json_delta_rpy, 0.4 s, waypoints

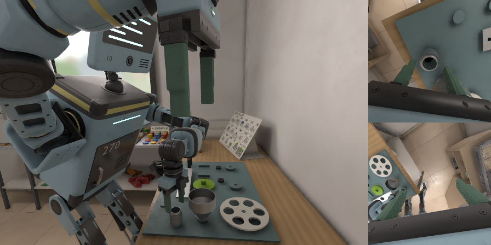R 569 -349 494, 0 0 -100, 0 -100 0, 110. L 386 -64 89, 0 0 -100, 30 96 0, 60. Base. Camera 645 -590 517, -36 91 -21, 93 36 -4

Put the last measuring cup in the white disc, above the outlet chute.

{"right": {"position": {"x": 0.1, "y": 0.2, "z": 0.1}}, "left": {"position": {"x": 0.4, "y": 0.4, "z": -35.2}, "rotation": {"roll": -0.1, "pitch": 0.0, "yaw": 0.2}}, "base": {"forward": -0.2, "left": 0.0, "turn_left": 0.0}}
